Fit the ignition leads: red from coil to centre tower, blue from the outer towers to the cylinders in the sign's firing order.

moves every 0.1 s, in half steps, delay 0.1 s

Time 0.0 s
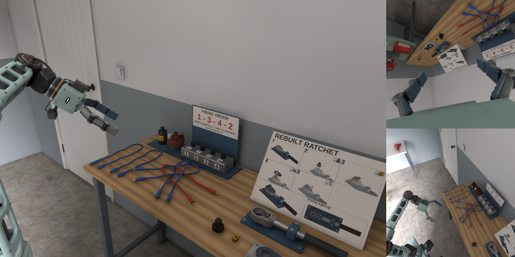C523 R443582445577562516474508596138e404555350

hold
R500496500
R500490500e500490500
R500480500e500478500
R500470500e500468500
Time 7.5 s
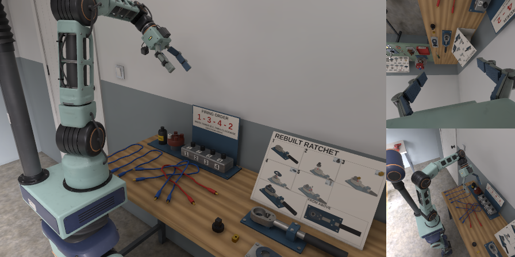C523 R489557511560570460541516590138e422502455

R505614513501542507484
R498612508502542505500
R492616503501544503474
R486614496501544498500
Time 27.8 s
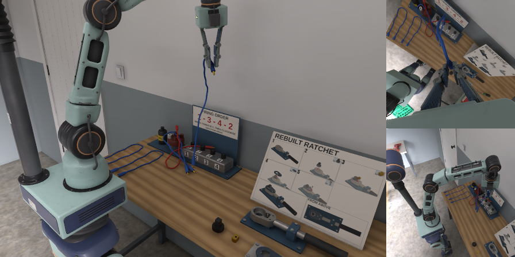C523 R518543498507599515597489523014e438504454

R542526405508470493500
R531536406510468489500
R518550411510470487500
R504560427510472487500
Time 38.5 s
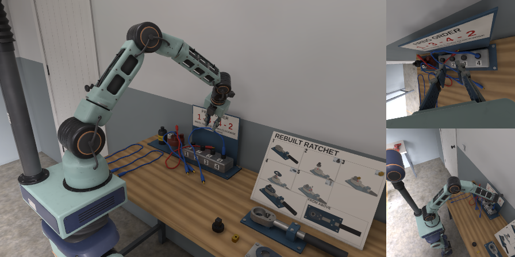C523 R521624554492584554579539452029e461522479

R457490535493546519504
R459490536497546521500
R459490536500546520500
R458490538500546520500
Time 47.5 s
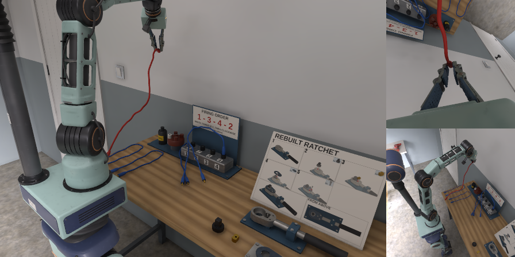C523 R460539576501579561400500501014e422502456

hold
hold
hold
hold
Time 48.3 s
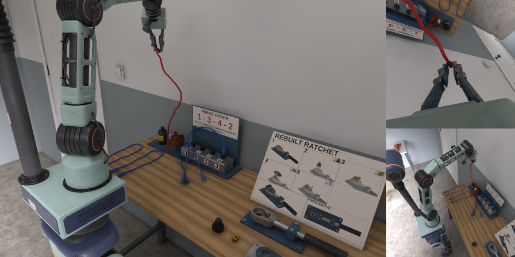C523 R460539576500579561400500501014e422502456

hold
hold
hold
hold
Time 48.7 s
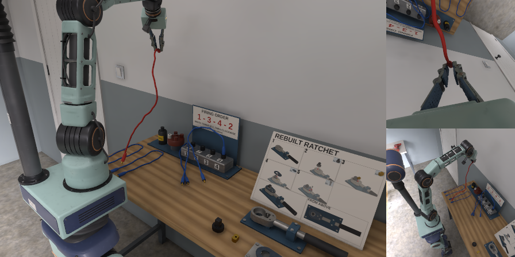C523 R460539576501579561400500501014e422502456

hold
hold
hold
hold
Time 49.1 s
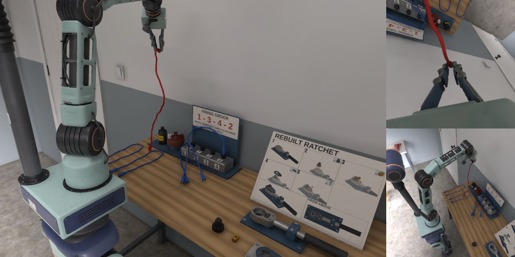C523 R460539576501579561400500501014e422502456

hold
hold
hold
hold
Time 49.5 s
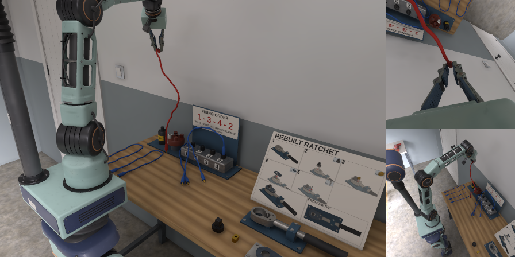C523 R460539576501579561400500501014e422502456

hold
hold
hold
hold
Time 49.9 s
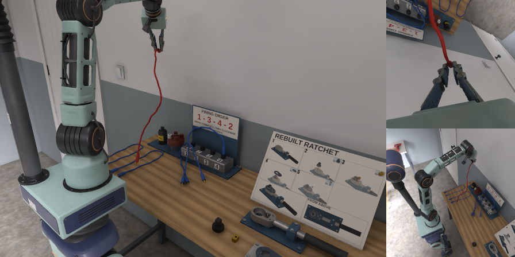C523 R460539576501579561400500501014e422502456

hold
hold
hold
hold
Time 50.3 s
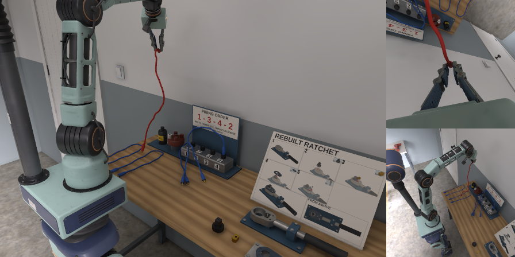C523 R460539576501579561400500501014e422502456

hold
hold
hold
hold
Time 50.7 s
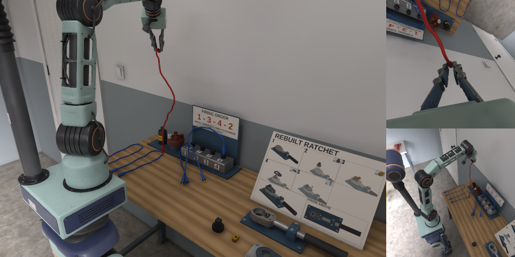C523 R460539576501579561400500501014e422502456

hold
hold
R499502502496496498500
R496506503491492496500
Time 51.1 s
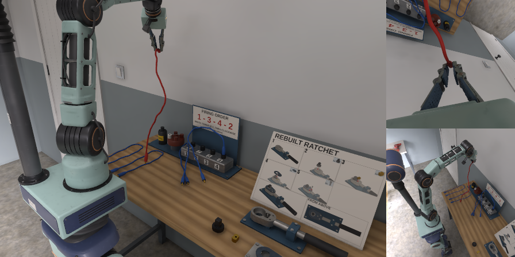C523 R460539576501579561400500501014e422502456

R491512500486486491500
R483516499481478489500
R471520491476470486500
R461524484469466486500
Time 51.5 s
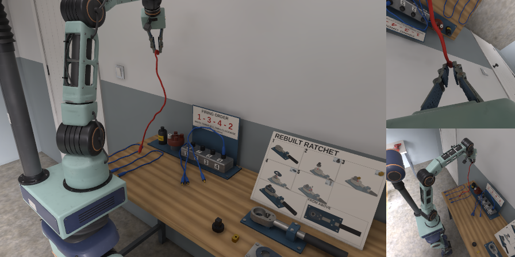C523 R458542576499585553401505490014e423503462

R449524472469466486500
R436524461469464486500
R427524453470464488500
R424526446470464488500
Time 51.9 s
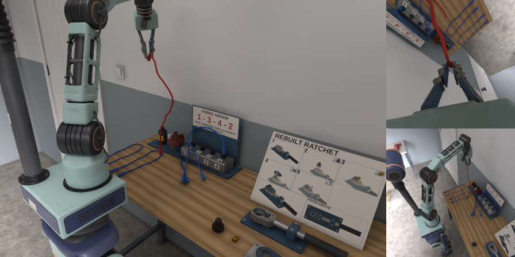C523 R447547570498595532408511462014e422505468

R424528445468464487500
R427528448470466488500
R434532453468466487500
R445534461468466487500
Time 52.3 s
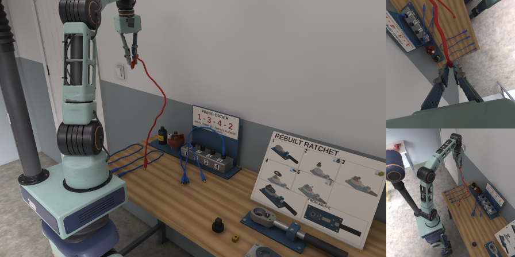C523 R430553559502599511423508437014e418505467

R460542477473472492500
R472554489478478494500
R481568498485484495500
R487580509493490497500
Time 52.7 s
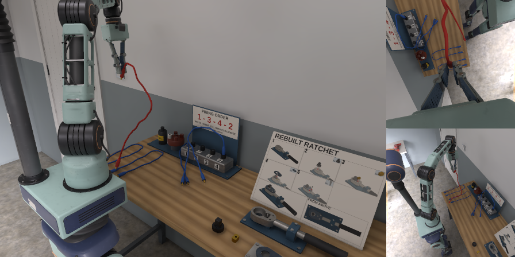C523 R421563553509599492439499421014e415506472

R495588520503490499500
R501590531508484502500
R511586547515474501500e496504509
R523580564519468498500
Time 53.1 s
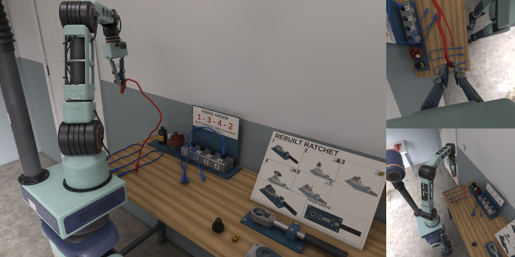C523 R419582557511599492447499415014e414508476

R533570575519462493500
R542560584516460490500
R550552587514460484500
R552548591511460481500
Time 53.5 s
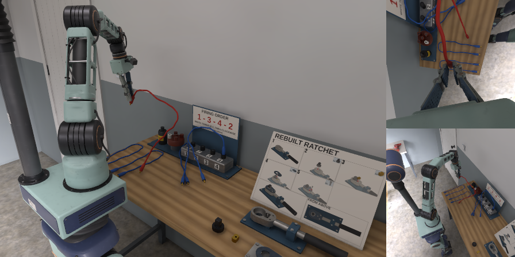C523 R426598573516598507473511404014e414511483

R554546592507460477500
R555548590504462473500
R556554588499464469500
R553558585496466467500
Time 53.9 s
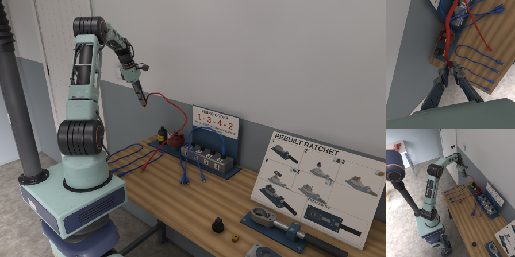C523 R438609592528594517504516401014e415520496

R548566578494470466500
R545572570491472467500
R536572555491478472500
R526568539494484480500
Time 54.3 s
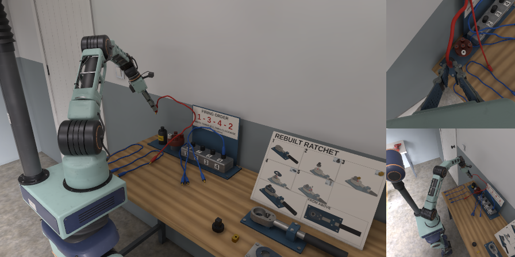C523 R448624609546587519530506405014e412537512

R518558522497490488500
R513546510
R506530505501500498500
R504518502
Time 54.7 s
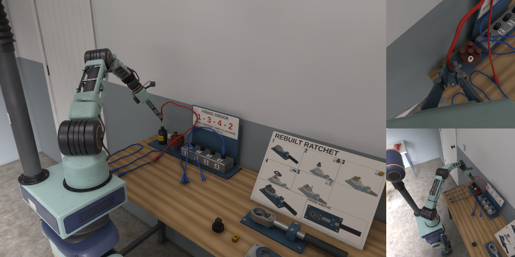C523 R453637615553583520537499407014e411549519

R502508501
hold
hold
hold
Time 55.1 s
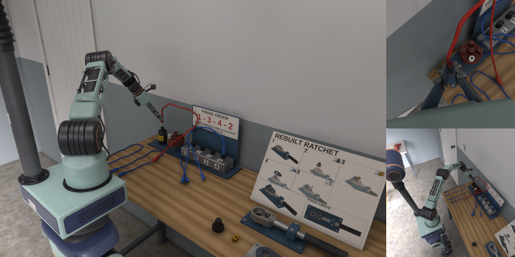C523 R453640615553582520537499407014e411550519

R497504501
R496512503501500498500
R497518501
R497518501
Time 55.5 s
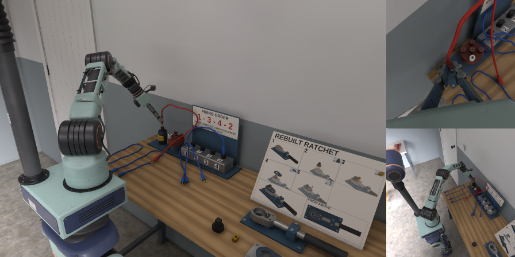C523 R453642615554582520537499407014e410551520

R500516500
R500514500
R500512500
R498512499
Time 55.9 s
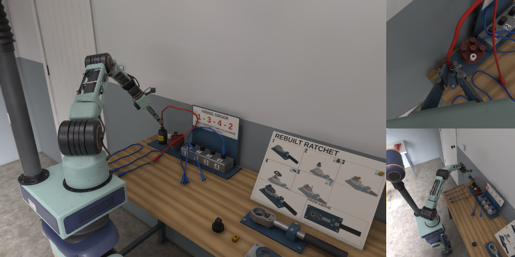C523 R453645615554582521537499407014e410553521

hold
hold
R498512499
R498516499
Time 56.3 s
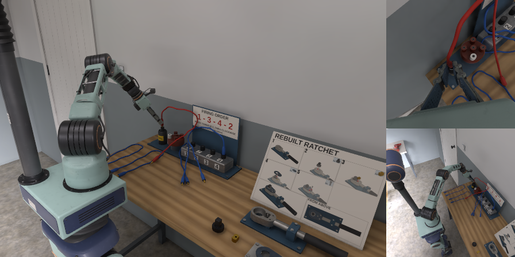C523 R453645615554581521537499407014e409553521

R498522499
R498526499
R498532499
R498536499
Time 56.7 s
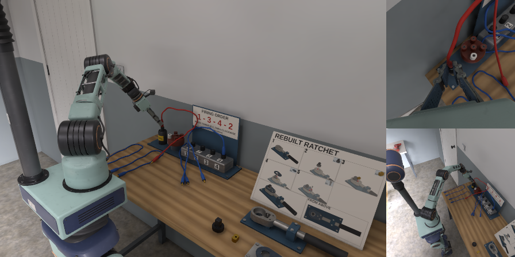C523 R453647615555581521537500407014e409554521

R498534499
R496532498
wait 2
R496526498496500505500
R498520499
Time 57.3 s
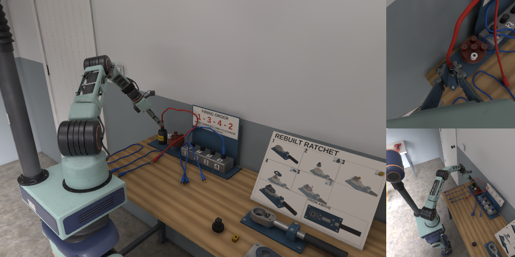C523 R453648615556580522537500407014e408555522

R498512499
R498502499
R498496499
R498492499
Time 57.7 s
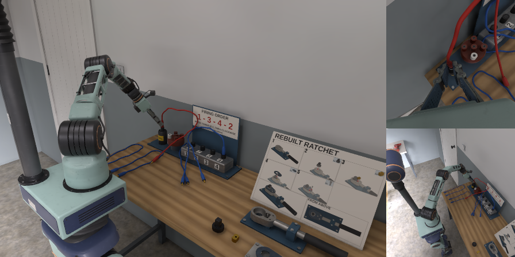C523 R453648615555581521537499407014e409555521

hold
hold
R498494499500500500510
R498498499
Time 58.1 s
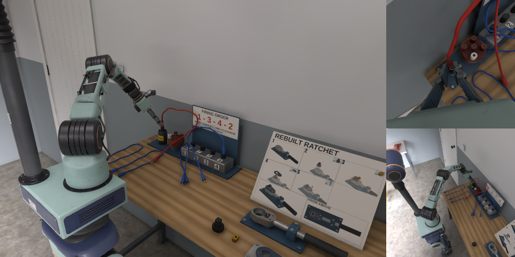C523 R453648615554582520537499407014e410554521

hold
hold
R498494499
R495486497
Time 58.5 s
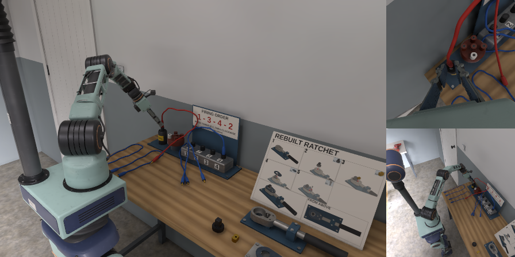C523 R453648615554582520537499407024e409554521

R486476496
R483466494
R479458492
R480452491500500500503
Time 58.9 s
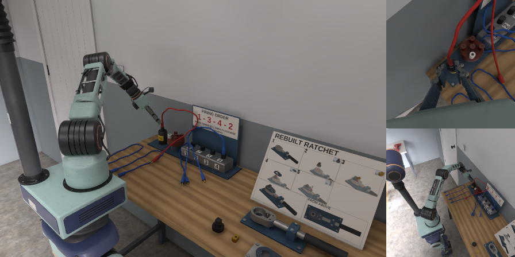C523 R450643614554582520537499407024e408551520

R484444492
R485432495498500499504
R486426498
R488426497
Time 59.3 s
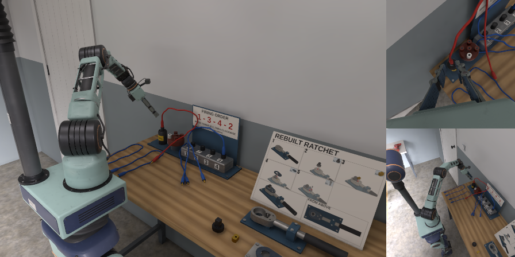C523 R446630613554582520537499407029e407544516

R491442496
R495464497
R497486501
hold
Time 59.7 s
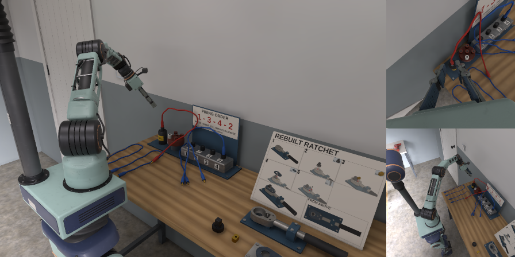C523 R444617612554582520537498407029e406539513

hold
hold
R508504488497496501500
R516508476494490504500
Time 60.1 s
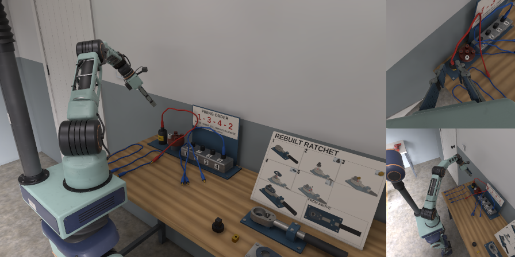C523 R444617612554582520538498407029e406540513

R528512455488482507500
R536518437481476511500
R551520420478468514500
R559522408474462517503
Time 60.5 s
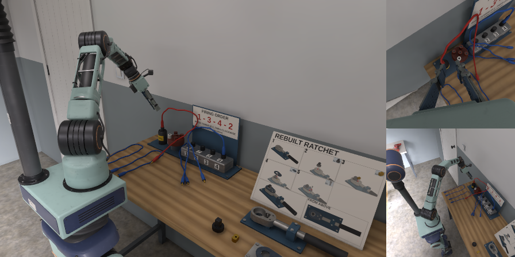C523 R451620601546587519552491415029e412531507

R561520403473462516503
R561516403471462515505
R562512405472462513500
R565512404473462511504
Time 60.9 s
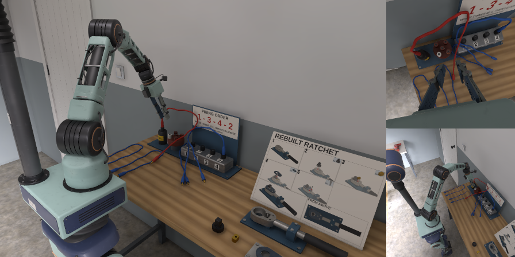C523 R465625579531594512575483437034e427521495

R567514404471462511500
R568514406469462510504
R569516409467462509500
R569518411467464509504
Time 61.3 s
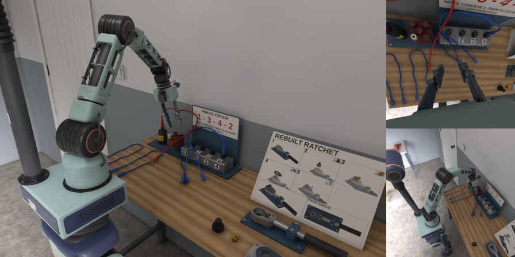C523 R480628558522598498592479466043e438517487

R569524413465466508500e548518501
R573532415463468504500e548526511
R569544424462470502500
R566554430461472499500
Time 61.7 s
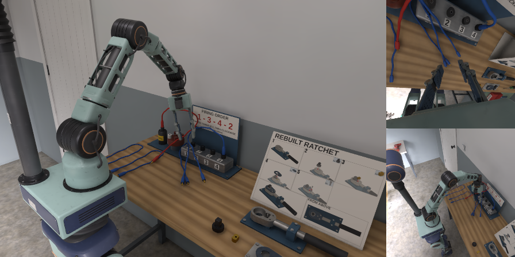C523 R495634539520595477598479496047e448520487

R560562442463476498500
R552570451466480497503
R539568470475488497500
R525558485486492496500
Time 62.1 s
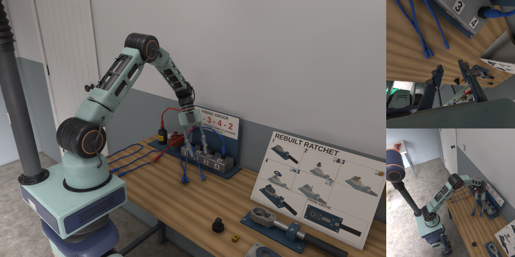C523 R508648527525586456596481518050e456532496

R512542493493496497500
R504528500
R501512503
R500502500
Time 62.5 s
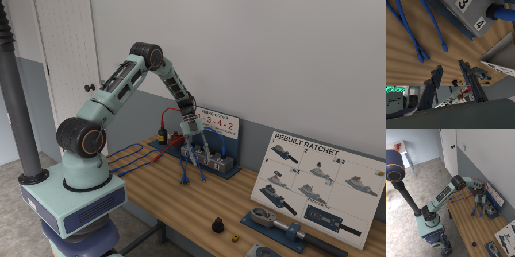C523 R510656526528584453596480521050e458540502

hold
hold
R502510501500500500497
R502520501502500501500
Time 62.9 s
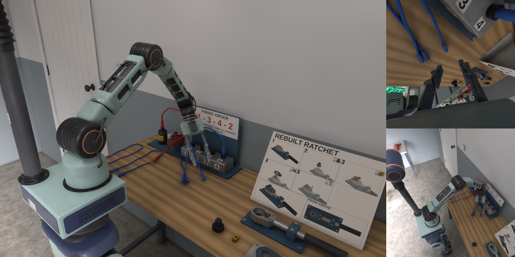C523 R510657526528584453596480521050e458540502

R505536503502500501492
R507548503503500499487
R506552505504500500500
R506548507
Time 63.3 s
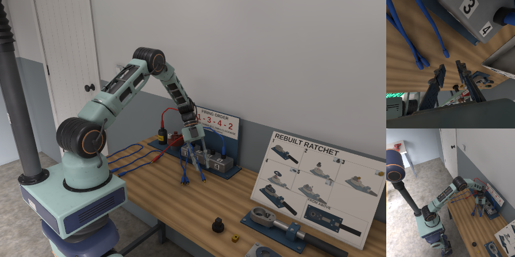C523 R512665526528584454596480521034e460544504

R504540506
R502530505
R502522505
R501518503
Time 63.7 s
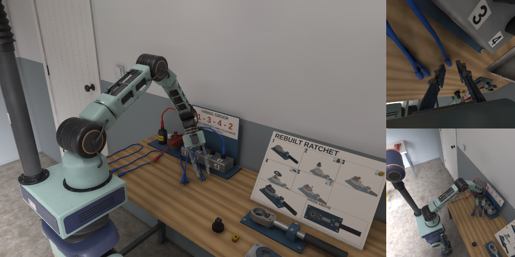C523 R512673527528585455596480521034e462551506

hold
R500502500
R500500500
R500502500500500500466
hold
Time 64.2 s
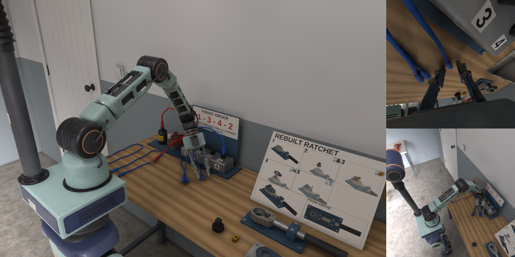C523 R513675528528585455596480521034e462552507

hold
hold
hold
hold
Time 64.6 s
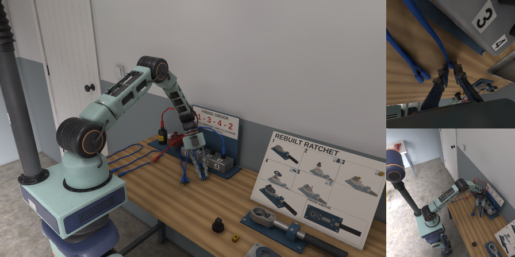C523 R513675528528585455596480521015e462553507

hold
hold
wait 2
R500492500
R502484501
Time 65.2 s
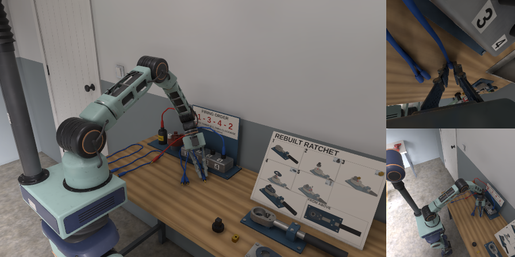C523 R513675528528585455596480521014e462552507

R502468501
R499450502502500501500
R497434505509504500500
R497422512516508499500
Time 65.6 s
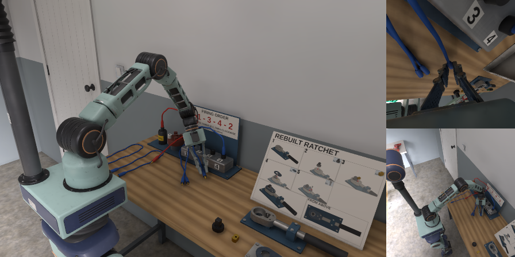C523 R513669528528585456596480521014e461548505

R488420521525514498500
R477426531532518497500
R464434543537522497500
R454438556541524497500
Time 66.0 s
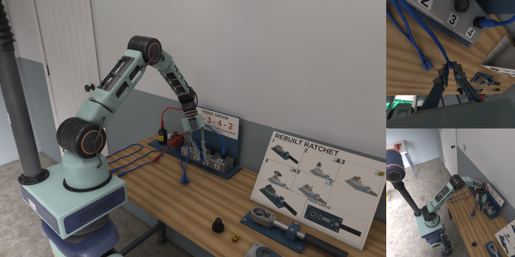C523 R510652532526592470597475507014e457532495

R444446567541526497500
R436452574542526495500
R434460584542526495500
R436464589542526495500
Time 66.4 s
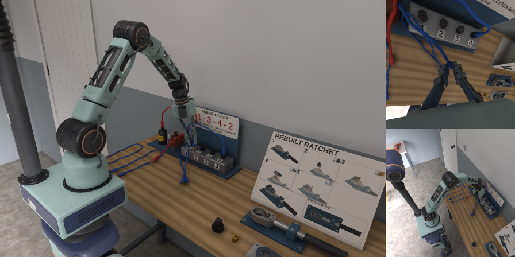C523 R498639546526597495595474481014e448520487

R442472594542526495500
R448478597543526494500
R457486601543526494500
R467494604543524494500
